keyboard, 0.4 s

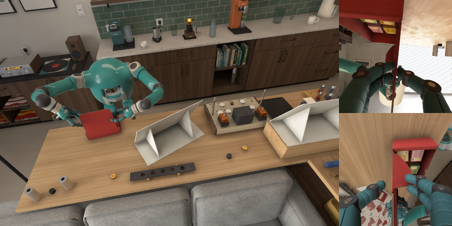R -601 814 829, 51 85 11, -24 2 97, 37, tips 0 -27 145, 12 26 146, -12 29 146. L -422 840 872, -94 26 -22, 24 4 -97, 0, tips 0 8 144, 12 -8 145, -12 -10 145. Base. Camera 1854, -5 68 73, 100 7 0

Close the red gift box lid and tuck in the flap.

R> a19 r55 s33 k12 e7 j5 x1 middle 0 -2 0 L> d3 f2 s16 i9 q1 j3 x1 thumb 0 4 2 index 0 -2 1 middle 0 -2 1
